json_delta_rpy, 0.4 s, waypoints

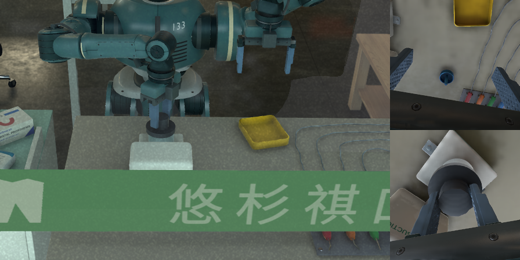R 458 11 121, 0 -1 -100, -81 59 0, 40. L 436 268 262, 0 0 -100, 0 100 0, 110. Base. Camera 1871 12 1032, -83 5 -56, 4 100 4

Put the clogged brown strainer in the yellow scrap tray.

{"right": {"position": {"x": -2.9, "y": -4.1, "z": 28.6}, "rotation": {"roll": 0.2, "pitch": 0.4, "yaw": 0.0}, "grip": 0.28}, "left": {"position": {"x": 0.0, "y": -0.1, "z": 0.1}}, "base": {"forward": -0.2, "left": 0.0, "turn_left": 0.0}}
